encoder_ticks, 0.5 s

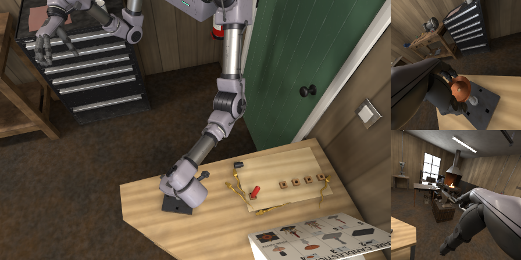R joints 16 5 135 38 -89 11, 503 -147 487, 22 52 -83, 88 25 40, 96, tips 15 -12 123, 26 105 124, 5 106 125, -16 106 122, -40 102 103. L joints 24 28 66 62 -96 -87, 475 395 171, -7 0 -100, -16 99 1, 61, tips 15 -9 124, 24 -87 125, 5 -84 125, -12 -42 56, -28 -40 52. Torso joints 710. Base. Camera 633 677 1100, -35 -38 -85, -72 70 -1
2232,2101,3581,2479,1032,2174,96,15,-12,123,26,105,124,5,106,125,-16,106,122,-40,102,103,2320,2361,2804,2751,955,1055,61,15,-9,124,24,-87,125,5,-84,125,-12,-42,56,-28,-40,52,710,0,0,2048

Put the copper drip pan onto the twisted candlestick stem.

2232,2101,3581,2480,1032,2174,96,15,-12,123,26,105,124,5,106,125,-16,106,122,-40,102,103,2330,2348,2763,2732,970,1014,47,16,-21,123,24,-80,125,5,-78,124,-12,-42,57,-27,-40,52,710,0,0,2048
